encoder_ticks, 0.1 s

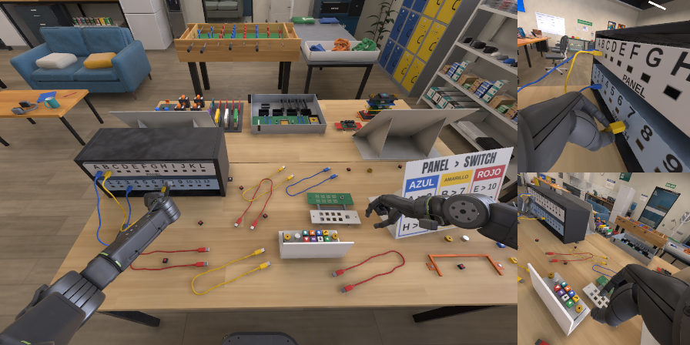R joints 50 90 -77 115 100 -27 -1, 414 -320 230, -11 33 -94, 95 32 0, 12, tips 13 22 105, 13 57 106, 5 36 62, -8 34 56, -18 33 50. L joints 23 32 -40 70 -22 -59 154, 607 381 86, 76 -1 -65, -1 -100 0, 3, tips 12 -27 104, 14 -50 106, 5 -37 60, -8 -34 54, -18 -33 49. Torso joints 923. Base. Head 0 48. Camera 132 -1 742, 67 0 -75, 0 -100 0
2617,3068,1168,3355,3191,1743,2034,12,13,22,105,13,57,106,5,36,62,-8,34,56,-18,33,50,2314,2417,1598,2840,1803,1375,3797,3,12,-27,104,14,-50,106,5,-37,60,-8,-34,54,-18,-33,49,923,0,0,2048,2048,2595

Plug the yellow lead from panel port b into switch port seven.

2617,3066,1168,3353,3191,1742,2033,12,13,22,105,13,57,106,5,37,62,-8,34,56,-17,33,49,2290,2435,1596,2863,1786,1404,3816,0,12,-30,104,14,-46,104,5,-37,60,-8,-34,54,-18,-33,49,924,0,0,2048,2047,2595
